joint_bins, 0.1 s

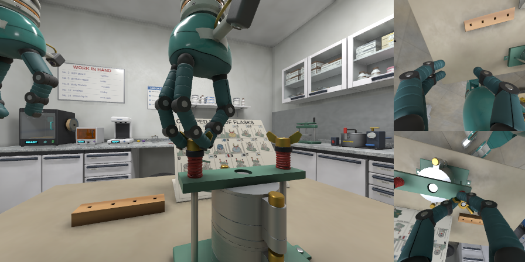R joints 133 30 -84 97 -62 81 130, 357 89 205, 0 1 -100, -78 62 1, 6, tips 0 -10 144, 12 3 146, -12 25 147. L joints 100 122 -59 128 -58 100 -34, 281 390 251, 0 0 -100, 35 -94 0, 53, tips 0 36 145, 12 -35 146, -12 -34 146. Torso joints 449. Base. Head 21 0. Camera 189 32 213, 93 36 0, 36 -93 0

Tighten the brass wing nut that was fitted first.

128 128 128 128 128 128 131 0 128 128 128 128 128 128 128 128 128 128 128 128 128 128 128 128 107 128 128 128 128 128 128 128 128 128 128 128 128 128 128 128
